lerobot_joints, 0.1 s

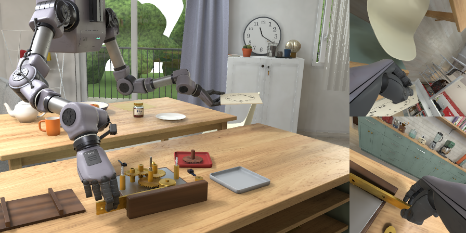R joints 9 48 65 32 -47 40, 469 -705 899, 10 9 -99, 67 -75 0, 17, tips 15 31 124, 22 63 125, 5 63 125, -12 41 60, -27 38 55. L joints 11 10 96 154 50 38, 626 349 998, 86 46 22, -19 -11 97, 0, tips 15 -40 124, 21 -52 125, 5 -53 125, -11 -54 121, -29 -53 108. Torso joints 537. Base. Camera 797 -1425 1301, -22 95 -23, 97 24 2
{"right_j1.pos": 8.7, "right_j2.pos": 48.1, "right_j3.pos": 65.0, "right_j4.pos": 31.8, "right_j5.pos": -46.7, "right_j6.pos": 39.8, "right_grip.pos": 18, "right_thumb_x.pos": 15.0, "right_thumb_y.pos": 30.8, "right_thumb_z.pos": 124.2, "right_index_x.pos": 21.8, "right_index_y.pos": 62.5, "right_index_z.pos": 125.4, "right_middle_x.pos": 5.0, "right_middle_y.pos": 63.1, "right_middle_z.pos": 125.0, "right_ring_x.pos": -11.5, "right_ring_y.pos": 40.9, "right_ring_z.pos": 59.5, "right_little_x.pos": -27.2, "right_little_y.pos": 38.1, "right_little_z.pos": 54.6, "left_j1.pos": 10.6, "left_j2.pos": 10.4, "left_j3.pos": 96.3, "left_j4.pos": 154.5, "left_j5.pos": 50.2, "left_j6.pos": 38.0, "left_grip.pos": 0, "left_thumb_x.pos": 15.0, "left_thumb_y.pos": -40.0, "left_thumb_z.pos": 123.7, "left_index_x.pos": 20.8, "left_index_y.pos": -52.0, "left_index_z.pos": 125.1, "left_middle_x.pos": 5.0, "left_middle_y.pos": -53.1, "left_middle_z.pos": 124.6, "left_ring_x.pos": -11.4, "left_ring_y.pos": -53.6, "left_ring_z.pos": 121.3, "left_little_x.pos": -29.4, "left_little_y.pos": -53.4, "left_little_z.pos": 107.7, "t1.pos": 536.5, "forward.pos": 0.0, "left.pos": 0.0, "turn_left.pos": 0.0}

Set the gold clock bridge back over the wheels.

{"right_j1.pos": 10.9, "right_j2.pos": 46.1, "right_j3.pos": 64.6, "right_j4.pos": 29.3, "right_j5.pos": -47.9, "right_j6.pos": 39.8, "right_grip.pos": 19, "right_thumb_x.pos": 15.3, "right_thumb_y.pos": 30.1, "right_thumb_z.pos": 124.5, "right_index_x.pos": 22.3, "right_index_y.pos": 63.4, "right_index_z.pos": 125.3, "right_middle_x.pos": 5.0, "right_middle_y.pos": 62.1, "right_middle_z.pos": 125.0, "right_ring_x.pos": -11.7, "right_ring_y.pos": 39.9, "right_ring_z.pos": 64.9, "right_little_x.pos": -27.2, "right_little_y.pos": 37.1, "right_little_z.pos": 58.6, "left_j1.pos": 10.6, "left_j2.pos": 10.5, "left_j3.pos": 96.3, "left_j4.pos": 154.6, "left_j5.pos": 49.9, "left_j6.pos": 38.4, "left_grip.pos": 0, "left_thumb_x.pos": 26.2, "left_thumb_y.pos": -88.2, "left_thumb_z.pos": 88.7, "left_index_x.pos": 17.9, "left_index_y.pos": -23.2, "left_index_z.pos": 107.6, "left_middle_x.pos": 5.0, "left_middle_y.pos": -39.8, "left_middle_z.pos": 117.6, "left_ring_x.pos": -11.4, "left_ring_y.pos": -46.7, "left_ring_z.pos": 118.3, "left_little_x.pos": -31.3, "left_little_y.pos": -52.8, "left_little_z.pos": 107.3, "t1.pos": 536.6, "forward.pos": 0.0, "left.pos": 0.0, "turn_left.pos": 0.0}
